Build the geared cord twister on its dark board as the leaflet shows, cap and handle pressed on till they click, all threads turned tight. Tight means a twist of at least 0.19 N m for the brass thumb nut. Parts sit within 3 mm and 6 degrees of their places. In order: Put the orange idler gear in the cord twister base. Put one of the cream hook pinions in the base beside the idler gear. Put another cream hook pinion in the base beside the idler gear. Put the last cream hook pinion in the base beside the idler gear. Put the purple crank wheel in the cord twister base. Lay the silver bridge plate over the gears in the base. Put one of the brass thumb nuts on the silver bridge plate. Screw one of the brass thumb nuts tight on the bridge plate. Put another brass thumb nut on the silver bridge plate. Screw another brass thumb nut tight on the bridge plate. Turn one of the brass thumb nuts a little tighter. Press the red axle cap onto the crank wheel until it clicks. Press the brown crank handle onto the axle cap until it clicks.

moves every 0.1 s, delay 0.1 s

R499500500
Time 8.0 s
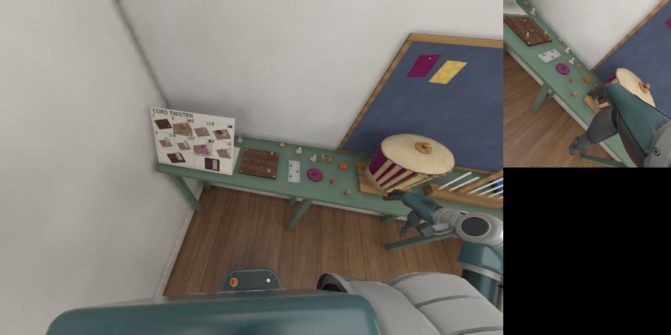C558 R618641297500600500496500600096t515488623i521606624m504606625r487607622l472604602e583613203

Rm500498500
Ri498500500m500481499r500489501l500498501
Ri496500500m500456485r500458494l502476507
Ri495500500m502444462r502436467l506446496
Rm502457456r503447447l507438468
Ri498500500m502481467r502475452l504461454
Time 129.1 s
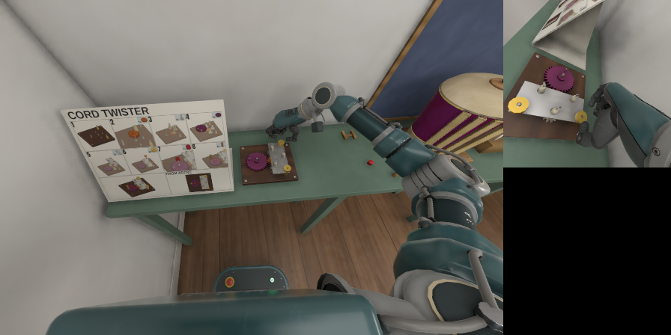C558 R530625362501600500403501523019t517523606i517571607m506544575r490540566l479539560e597579291

R499502499500497500500
R499502499500497500500
R499502498500497500500
R499502498
R499505498501499499500
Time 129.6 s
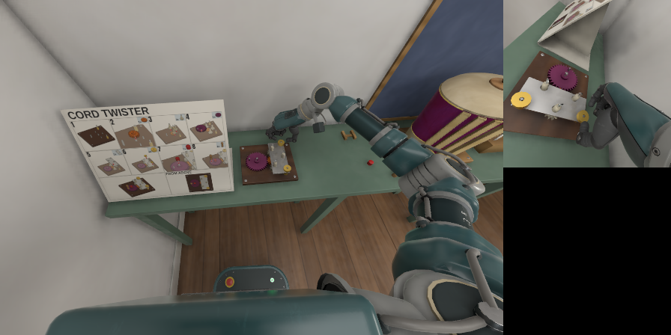C558 R530626362500600500402500518019t517523606i517571607m506544575r490540566l478539560e596580291

R499509499
R499509499
R499507499
hold
hold
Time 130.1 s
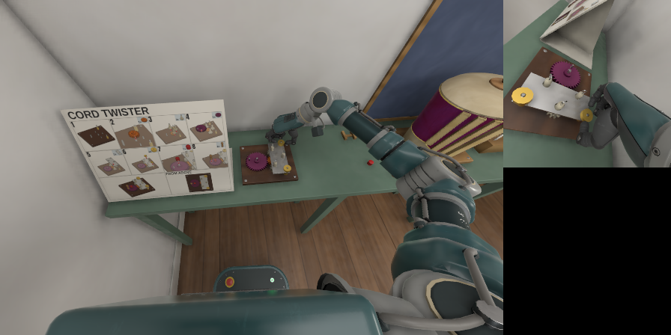C558 R530630361501600501401501517019t517523606i517571607m506544575r490540566l478539560e595581291

R500499499500500500500
hold
hold
hold
R498500500t500502500i500497500
Rt501505500i501495500
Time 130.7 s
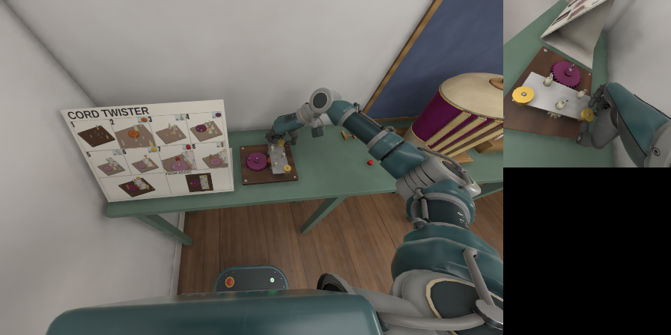C558 R530630361501600500401501517019t517523606i517571607m506544575r490540566l478539560e595581291

hold
Ri500495500
Rt499497500i500495500
Ri500495500
Rt500499500i500499500
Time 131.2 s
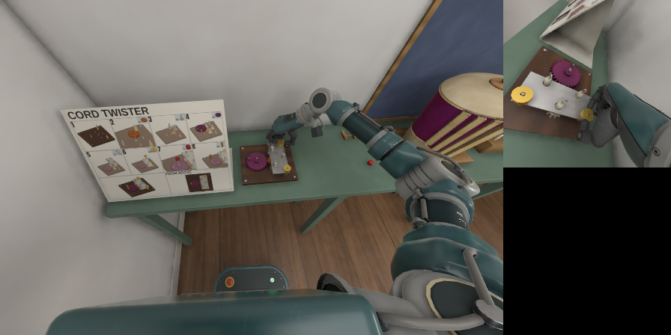C558 R529630362501600500401501517014t517525606i518564608m506544575r490540566l478539560e595581291

Rt501508498i501494497m500500498r500500498l500500498
Rt501516495i502488493m500500497r500500497l501500497
Rt502519492i504484490m500500497
R499499499500501500500m500500497r500500497l501501497
R499499498500506500500t502519491i503481489m500500497r500500497
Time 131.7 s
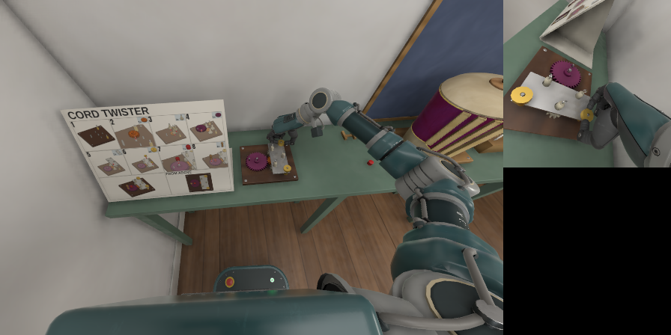C558 R530630362501600501401501517011t517528606i521563607m506544572r490540564l479539557e595581291

R498499496500512500500i498482490m500500497l501500498
R498499497500515500500t504519491m500500497r500500497l500500498
R499499499500516500500e508497493
R499500500500516500500i504480488m500500497r500501497l500500498
R499500499500516500500
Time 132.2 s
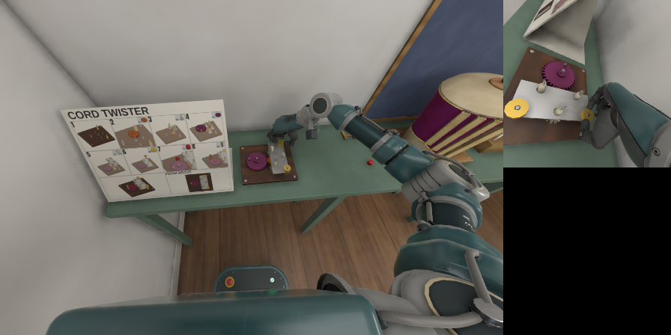C558 R529630362501600500407501536010t516528607i517564609m506544568r490540560l479540554e598581289

R499500499501517500500m500500497r500501498l500501498
R498500499501517500500
R498500499500516500500m500501498r500501498
R498500499500516500500
R498500499500516500500t505519490m500501499l500501499
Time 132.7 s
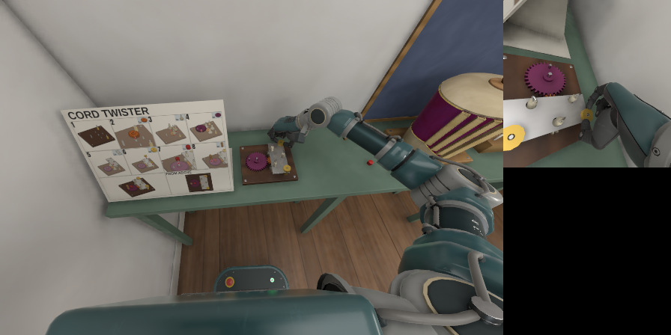C558 R529630362501600500421501561010t515528607i520563609m506544564r490541557l478541552e601580286

R498500499500516500500r499501499
R498500499500512500500
R498500499500508500500
R498500499500506500500
R498500499500506499500
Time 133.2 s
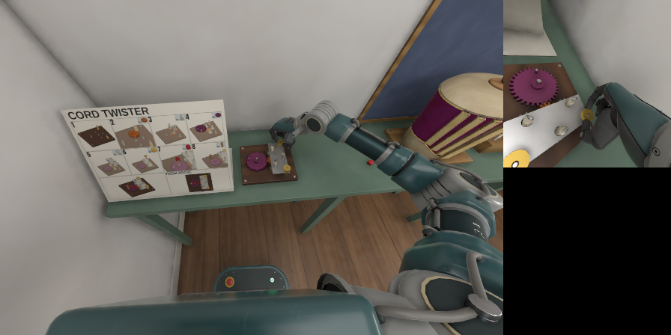C558 R529630362500600500437500577011t515528607i520563609m506545563r490543556l478542551e601581284

R498500499500506499500
R498500499500506500500e501499500
R498500499500506500500t507519490r500501500
R498500499500506500500
R498500499500506500500
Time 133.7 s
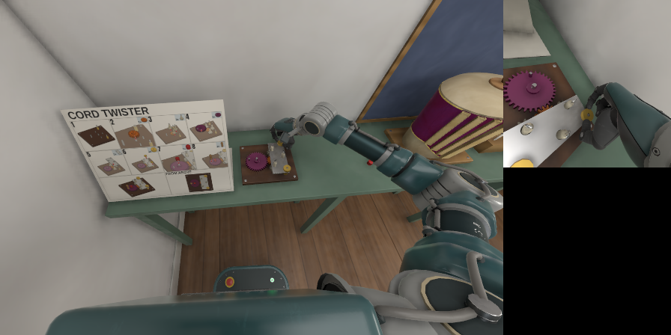C558 R529630362501600501444500583011t514529607i520563609m506545563r490543556l478542551e602581284

R498500499500506500500
R498500499500506499500
R498500499500506499500t509519490
R498500499500506500500
R498500499500506500500
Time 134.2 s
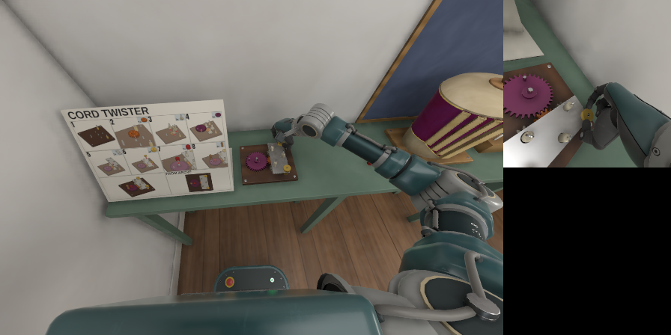C558 R530630362501600501453500588011t514529607i520563609m506545563r490543556l478542551e601582284

R499499499500499500500
hold
hold
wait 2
Rt506514494i501485492
Rt502504498i500495498
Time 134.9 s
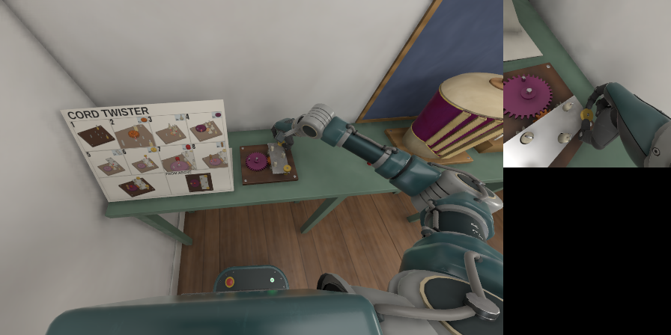C558 R530630362500600501453500588011t516528607i520563609m506545563r490543556l478542551e601582284

Rt500499500i500501500
Rt499498500
Rt500497500i500502500
R499499499t500497500i500503499
Rt500495501i500504500
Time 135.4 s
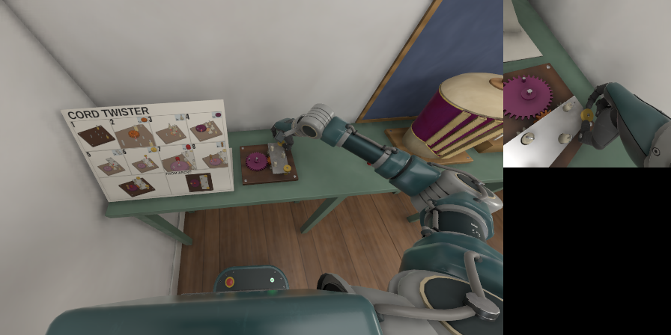C558 R530630362500600501454500589015t515526607i520566609m506545563r490543556l478542551e601582284

R500498499t500497500i500504500m500500501
R500491499t501500499i499503499m500499505r500500503l500500503
R499482497t501500499i497503499m500498507r500498506l501498505
R500475488t501500499m500498508r500498504l501497505
R502474476m500500506r500498505l501498504
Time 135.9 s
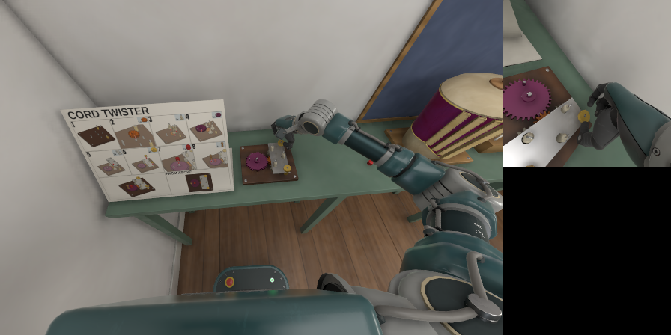C558 R530625361500600501454500589019t516523607i518571608m506543569r490542560l478541555e602581284

R503479461500501499500r500499504l500500503
R503489450m500501502r500499504l500500502
R504503449500501500500r500500502l500500502
R504515454499502500500m500500501r500500502
R503520467r500500501
